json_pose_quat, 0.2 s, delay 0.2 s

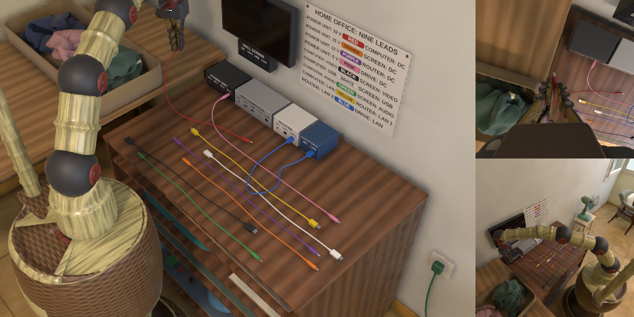R 679 419 920, -1 -1 -100, 36 -93 1, 9. Base. Camera -301 -990 2063, 46 53 -71, 73 -68 -2
{"arm": {"position": [0.679, 0.419, 0.920], "rotation": [0.005, 0.983, 0.185, -0.005], "gripper": 0.009}, "base": [0.000, 0.000, 0.000]}

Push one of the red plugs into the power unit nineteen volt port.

{"arm": {"position": [0.690, 0.387, 0.818], "rotation": [0.003, 0.999, 0.041, -0.003], "gripper": 0.005}}
